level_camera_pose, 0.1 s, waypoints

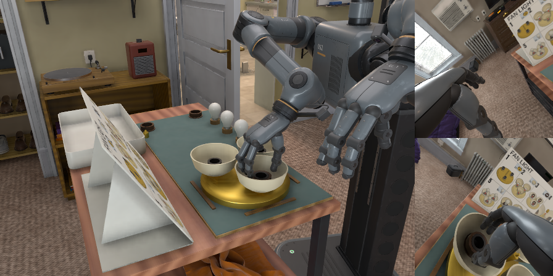R 118 425 750, -5 100 -2, -93 -6 -36, 52, tips 16 13 124, 27 81 125, 6 81 125, -14 43 57. L 218 241 473, 0 100 1, 88 -1 48, 96, tips 17 13 122, 29 -106 123, 6 -107 125, -18 -107 121. Camera 518, -1 41 91, 100 3 0
R529606438495600498407494464052t500500500i500500500m500500500r500500500 L554560368500600501588499548096t500500500i500500500m500500500r500500500

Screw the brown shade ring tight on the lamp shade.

R529605438497600496428495431054r500497507 L554560368501600500588500548096
